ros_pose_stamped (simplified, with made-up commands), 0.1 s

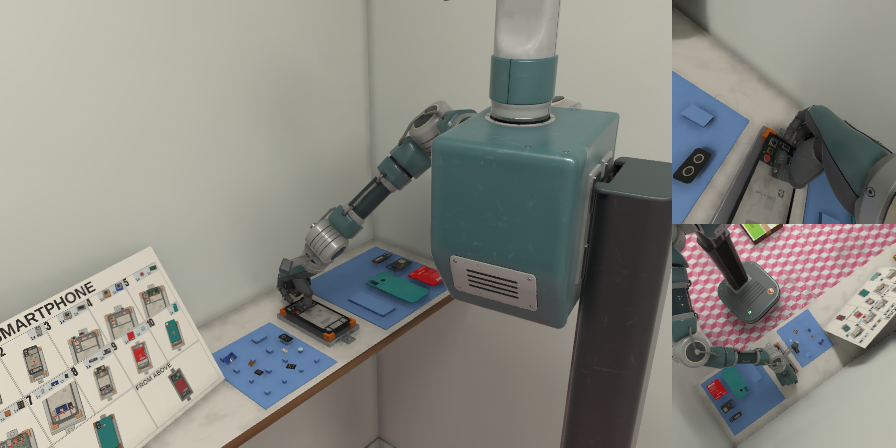R 613 -214 871, -1 0 -100, 98 -18 -1, 9, tips 17 29 105, 18 63 108, 7 44 74, -10 40 66, -21 39 59. Base. Camera -189 711 1630, 54 -74 -41, -82 -57 -5
pose: {position: {x: 0.6126, y: -0.2135, z: 0.8708}, orientation: {x: -0.768, y: -0.641, z: 0.002, w: 0.003}}
gripper: {position: 0.0089}
thumb: {thumb_x: 0.0172, thumb_y: 0.0292, thumb_z: 0.1052}
index: {index_x: 0.0179, index_y: 0.0626, index_z: 0.1076}
middle: {middle_x: 0.0066, middle_y: 0.0437, middle_z: 0.0741}
ring: {ring_x: -0.0101, ring_y: 0.0401, ring_z: 0.0658}
little: {little_x: -0.0212, little_y: 0.0394, little_z: 0.0591}
base: {forward: 0.0000, left: 0.0000, turn_left: 0.000}

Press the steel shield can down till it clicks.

pose: {position: {x: 0.6102, y: -0.1969, z: 0.8810}, orientation: {x: -0.768, y: -0.640, z: 0.019, w: -0.014}}
gripper: {position: 0.0060}
thumb: {thumb_x: 0.0172, thumb_y: 0.0322, thumb_z: 0.1062}
index: {index_x: 0.0182, index_y: 0.0609, index_z: 0.1073}
middle: {middle_x: 0.0066, middle_y: 0.0439, middle_z: 0.0734}
ring: {ring_x: -0.0101, ring_y: 0.0400, ring_z: 0.0651}
little: {little_x: -0.0209, little_y: 0.0393, little_z: 0.0591}
base: {forward: 0.0002, left: 0.0000, turn_left: 0.000}
